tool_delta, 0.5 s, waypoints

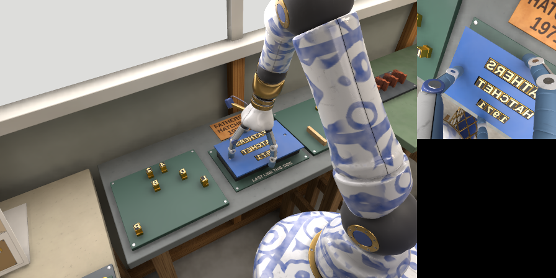R 74 629 600, -21 97 -11, 87 24 43, 125, tips 0 -54 152, 73 29 146, -74 30 146. Base. Camera 665, -4 69 72, 100 6 0

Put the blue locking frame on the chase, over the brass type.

R500502505505500500485t500500500i465493505m535492506 B500500500
